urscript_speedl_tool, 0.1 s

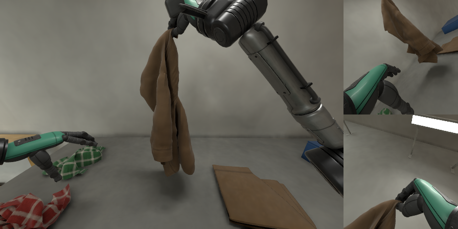R 3 -139 419, -41 26 87, -10 -97 24, 0, tips 15 36 124, 22 50 125, 5 49 126, -12 47 122, -28 88 110. L -291 239 290, 29 87 40, -50 49 -72, 96, tips 15 12 123, 21 -106 124, 4 -106 125, -13 -107 122, -28 -104 102. Base. Head 0 8. Camera 489, 0 32 95, 100 0 0

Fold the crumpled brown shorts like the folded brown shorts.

speedl(in_tool([0.000, 0.000, 0.000, 0.00, 0.00, 0.00]), a=5) # right
rq_move(255) # right
set_thumb([0.000, 0.000, 0.000]) # right
set_index([0.000, 0.000, 0.000]) # right
set_middle([0.000, 0.000, 0.000]) # right
set_ring([0.000, 0.000, 0.000]) # right
set_little([0.000, 0.000, 0.000]) # right
speedl(in_tool([0.000, 0.000, 0.000, 0.00, 0.00, 0.00]), a=5) # left
rq_move(0) # left
set_thumb([0.000, 0.000, 0.000]) # left
set_index([0.000, 0.000, 0.000]) # left
set_middle([0.000, 0.000, 0.000]) # left
set_ring([0.000, 0.000, 0.000]) # left
set_little([0.000, 0.000, 0.000]) # left
set_base([0.000, 0.000, 0.00])
set_head([0.00, 0.00])
